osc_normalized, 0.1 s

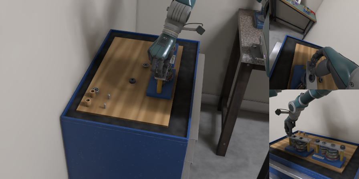R 420 -47 123, 0 2 -100, 42 91 2, 19, tips 16 31 124, 24 64 125, 6 65 125, -10 41 57, -22 41 51. Base. Camera 334 949 831, 14 -77 -62, -98 -21 3

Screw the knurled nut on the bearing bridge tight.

[-0.001, 0.003, 0.002, 0.004, -0.005, -0.143, 0.91, 0.000, 0.000, 0.000, 0.000, 0.000, 0.000, 0.000, 0.000, 0.000, 0.000, 0.000, 0.000, 0.000, 0.000, 0.000, 0.000, 0.000, 0.000]
